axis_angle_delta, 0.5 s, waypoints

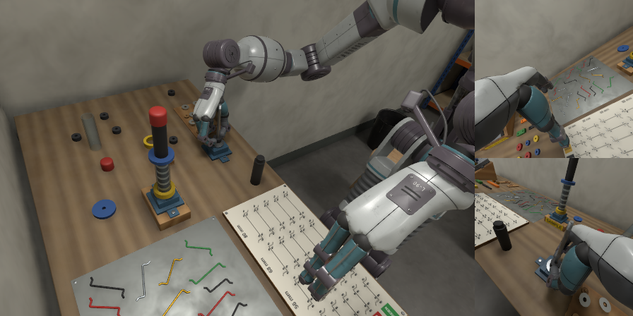R 489 -362 40, -12 32 -94, 94 33 0, 10, tips 24 36 133, 26 77 136, 9 55 83. L 584 143 256, 0 0 -100, -100 0 0, 119, tips 21 13 152, 30 -130 154, 6 -130 154. Base. Camera 874 216 644, -46 -56 -69, -83 55 11

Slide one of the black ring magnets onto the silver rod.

right position: 0.0 0.0 0.1; rotation: -0.65 -0.26 -0.71 0.6; gripper: 1.1; thumb: 0.0 -0.1 0.0; index: 0.0 0.1 0.0; middle: 0.0 0.0 0.0
left position: 0.0 0.0 0.0
base: 0.0 0.0 0.0
